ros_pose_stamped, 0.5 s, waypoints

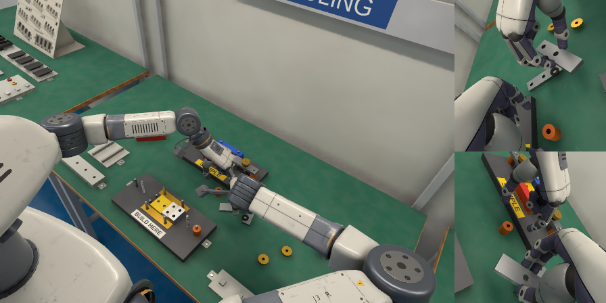R 504 -147 88, -1 0 -100, 94 35 -1, 20, tips 15 29 124, 23 64 125, 5 64 125, -10 42 56, -22 42 51. L 583 -57 78, 0 0 -100, -8 100 0, 38, tips 15 -11 124, 15 -84 126, 6 -43 74, -10 -40 66, -21 -39 59. Base. Camera -2 -305 832, 66 25 -70, 40 -92 4
right_pose: {position: {x: 0.5039, y: -0.1470, z: 0.0880}, orientation: {x: -0.572, y: -0.820, z: 0.002, w: 0.002}}
right_gripper: {position: 0.0201}
right_thumb: {thumb_x: 0.0150, thumb_y: 0.0292, thumb_z: 0.1245}
right_index: {index_x: 0.0233, index_y: 0.0643, index_z: 0.1252}
right_middle: {middle_x: 0.0054, middle_y: 0.0643, middle_z: 0.1249}
right_ring: {ring_x: -0.0101, ring_y: 0.0422, ring_z: 0.0561}
right_little: {little_x: -0.0218, little_y: 0.0415, little_z: 0.0507}
left_pose: {position: {x: 0.5831, y: -0.0570, z: 0.0783}, orientation: {x: 0.041, y: -0.999, z: 0.000, w: 0.002}}
left_gripper: {position: 0.0376}
left_thumb: {thumb_x: 0.0149, thumb_y: -0.0108, thumb_z: 0.1243}
left_index: {index_x: 0.0148, index_y: -0.0835, index_z: 0.1259}
left_middle: {middle_x: 0.0061, middle_y: -0.0433, middle_z: 0.0744}
left_ring: {ring_x: -0.0097, ring_y: -0.0402, ring_z: 0.0659}
left_little: {little_x: -0.0210, little_y: -0.0393, little_z: 0.0594}
base: {forward: 0.0000, left: 0.0000, turn_left: 0.000}

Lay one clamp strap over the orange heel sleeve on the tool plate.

right_pose: {position: {x: 0.4346, y: -0.0515, z: 0.1066}, orientation: {x: -0.775, y: -0.632, z: 0.002, w: 0.004}}
right_gripper: {position: 0.0052}
right_thumb: {thumb_x: 0.0179, thumb_y: 0.0577, thumb_z: 0.1136}
right_index: {index_x: 0.0216, index_y: 0.0502, index_z: 0.1203}
right_middle: {middle_x: 0.0053, middle_y: 0.0515, middle_z: 0.1193}
right_ring: {ring_x: -0.0106, ring_y: 0.0418, ring_z: 0.0566}
right_little: {little_x: -0.0214, little_y: 0.0415, little_z: 0.0506}
left_pose: {position: {x: 0.5832, y: -0.0568, z: 0.0781}, orientation: {x: 0.041, y: -0.999, z: 0.000, w: 0.002}}
left_gripper: {position: 0.0378}
left_thumb: {thumb_x: 0.0149, thumb_y: -0.0110, thumb_z: 0.1243}
left_index: {index_x: 0.0148, index_y: -0.0842, index_z: 0.1258}
left_middle: {middle_x: 0.0061, middle_y: -0.0432, middle_z: 0.0737}
left_ring: {ring_x: -0.0098, ring_y: -0.0402, ring_z: 0.0660}
left_little: {little_x: -0.0216, little_y: -0.0394, little_z: 0.0595}
base: {forward: 0.0000, left: 0.0001, turn_left: 0.000}
